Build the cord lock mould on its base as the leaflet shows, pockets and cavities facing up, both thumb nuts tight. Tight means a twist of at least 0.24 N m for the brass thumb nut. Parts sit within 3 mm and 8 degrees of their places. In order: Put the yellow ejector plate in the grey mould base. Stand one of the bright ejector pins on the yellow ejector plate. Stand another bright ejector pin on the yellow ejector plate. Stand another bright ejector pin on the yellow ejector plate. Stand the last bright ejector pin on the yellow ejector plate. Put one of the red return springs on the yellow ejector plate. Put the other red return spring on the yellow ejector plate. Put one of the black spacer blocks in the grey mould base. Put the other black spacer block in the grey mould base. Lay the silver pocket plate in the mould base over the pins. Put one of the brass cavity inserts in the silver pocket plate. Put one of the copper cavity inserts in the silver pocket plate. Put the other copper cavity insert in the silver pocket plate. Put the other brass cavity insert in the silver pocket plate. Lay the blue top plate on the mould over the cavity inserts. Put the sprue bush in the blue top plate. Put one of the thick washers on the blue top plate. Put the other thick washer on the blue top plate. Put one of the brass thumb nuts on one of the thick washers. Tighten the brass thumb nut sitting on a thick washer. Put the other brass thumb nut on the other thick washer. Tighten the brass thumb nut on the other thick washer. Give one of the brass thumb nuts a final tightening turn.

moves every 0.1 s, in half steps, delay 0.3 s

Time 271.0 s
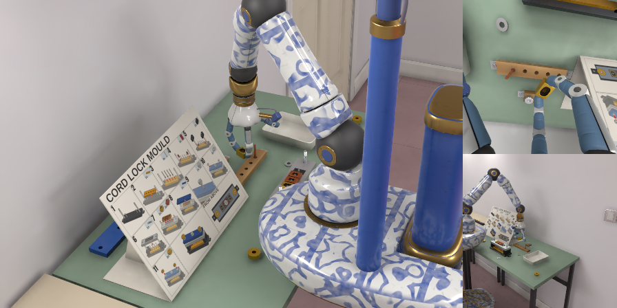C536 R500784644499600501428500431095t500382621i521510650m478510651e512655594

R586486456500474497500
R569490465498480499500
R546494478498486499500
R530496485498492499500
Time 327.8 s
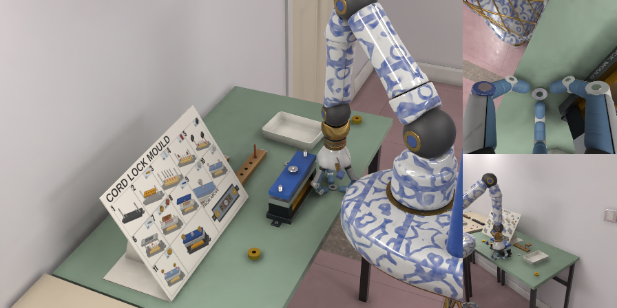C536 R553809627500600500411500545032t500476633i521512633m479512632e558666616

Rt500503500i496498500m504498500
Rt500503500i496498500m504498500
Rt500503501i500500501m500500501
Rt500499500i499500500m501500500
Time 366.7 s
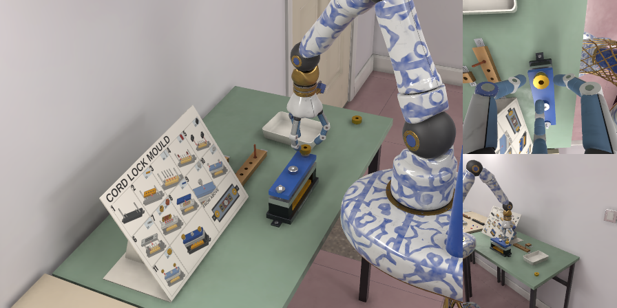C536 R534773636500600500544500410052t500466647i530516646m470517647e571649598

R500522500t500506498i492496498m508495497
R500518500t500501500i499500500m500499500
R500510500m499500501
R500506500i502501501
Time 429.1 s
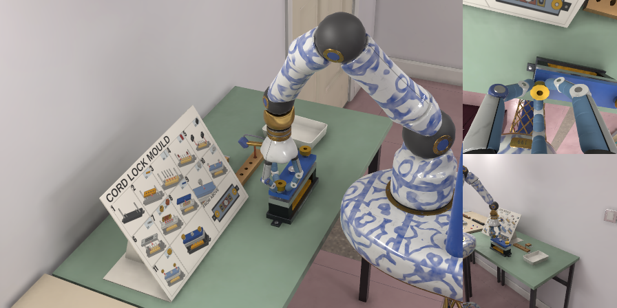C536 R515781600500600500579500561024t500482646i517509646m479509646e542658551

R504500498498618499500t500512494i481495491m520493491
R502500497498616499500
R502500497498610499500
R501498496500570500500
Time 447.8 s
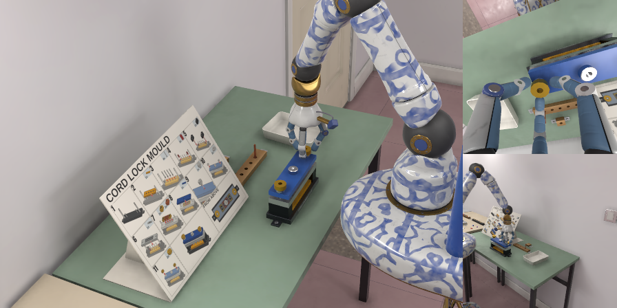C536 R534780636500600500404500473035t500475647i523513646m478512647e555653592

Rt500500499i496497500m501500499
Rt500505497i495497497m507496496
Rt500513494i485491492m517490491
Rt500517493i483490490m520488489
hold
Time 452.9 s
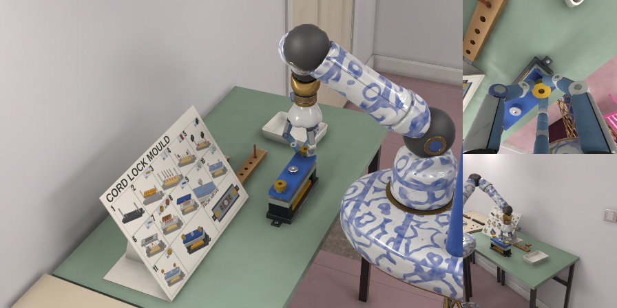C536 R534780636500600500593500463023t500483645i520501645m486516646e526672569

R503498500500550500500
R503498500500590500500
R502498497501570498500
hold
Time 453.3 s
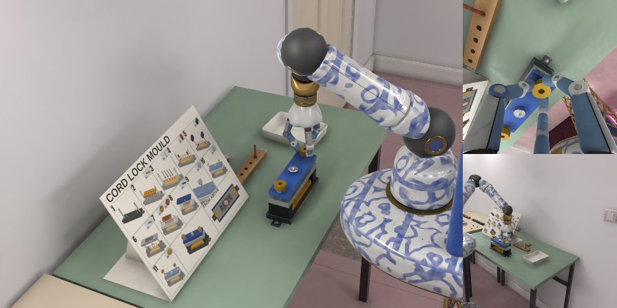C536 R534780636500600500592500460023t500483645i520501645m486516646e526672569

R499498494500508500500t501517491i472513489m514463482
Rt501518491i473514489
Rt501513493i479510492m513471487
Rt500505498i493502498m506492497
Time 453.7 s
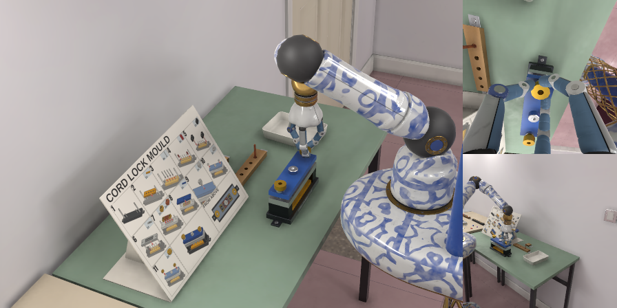C536 R535780637500600500568500426023t500482645i517497643m488520646e524676567

Rt500499500i501500500m499500500
Rt500499500i501501500m498500500
Rt500498500i500503500m497500500
Rt500498500i500504500m496500500
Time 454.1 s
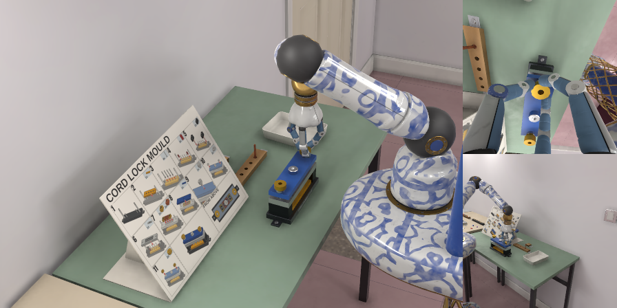C536 R534780637500600500567500426025t500482646i519496644m489521646e524676567

Rt500495499i505507500m493500500
Rt500490500i509514502m489498501
Ri508520503m490497501
Ri504515502m493496501
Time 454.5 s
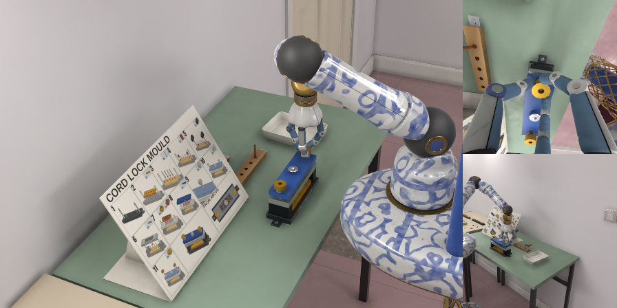C536 R534780637500600500566500425030t500479646i522496644m485521646e524675567

Rt500498501i500508501
Ri498502501m498498500
Ri498500500
hold
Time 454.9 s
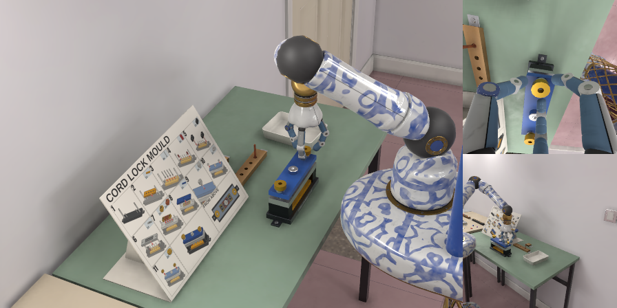C536 R534780636500600500566500425046t500469646i529515646m475517647e524675566

hold
R500492500t500495500i504503500m495502500
R500482500t500489500i509505500m490505500
R500466500t500489500i510506500m490505500
R501452498i507504500
R501436498e517478478
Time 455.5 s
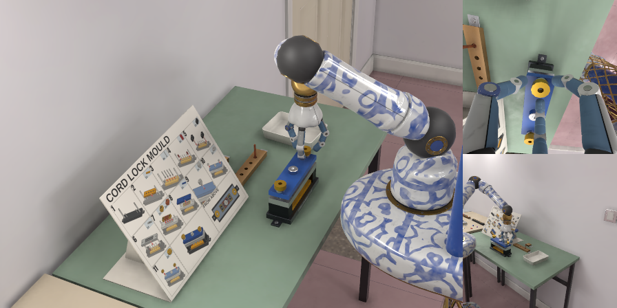C536 R534780636500600500566500425048t500468647i528516646m473516647e524675566

R502426501e519478476
R500420500
R500422500
R500436500
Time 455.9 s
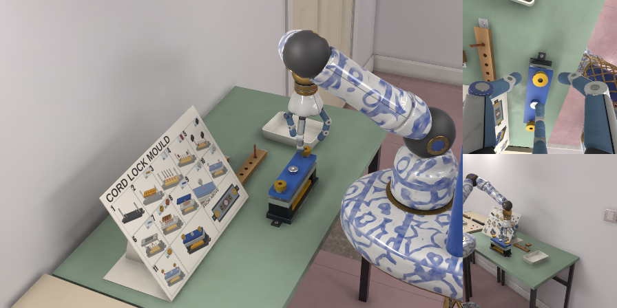C536 R534770636500600500566500425069t500457647i537521647m463521647e527671563

R500454500
R500472500
R500488500
R500496500
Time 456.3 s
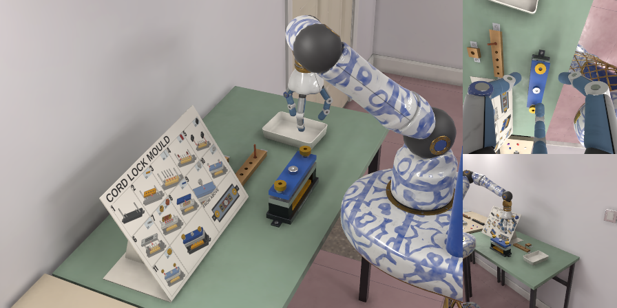C536 R534754636500600500566501425069t500457647i537521647m463521647e532665558

hold
hold
hold
hold
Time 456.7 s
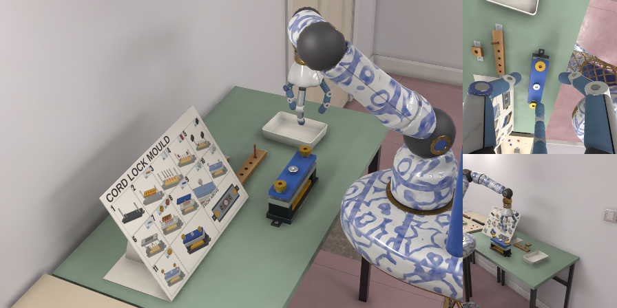C536 R534750636500600500567500425069t500457647i537521647m463521647e533664558

hold
hold
hold
hold
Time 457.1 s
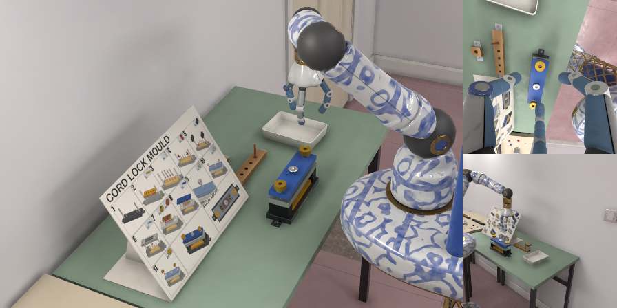C536 R534750636500600500567500425069t500457647i537521647m463521647e533664558

hold
hold
hold
hold
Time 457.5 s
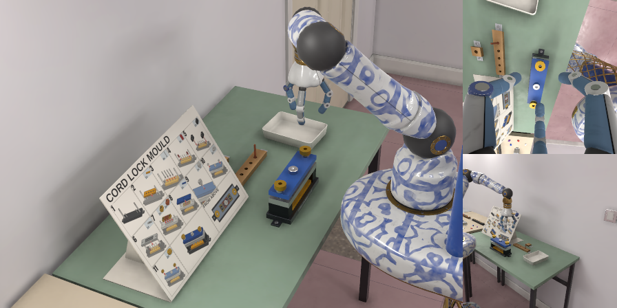C536 R534750636500600500567500425069t500457647i537521647m463521647e533664558

done
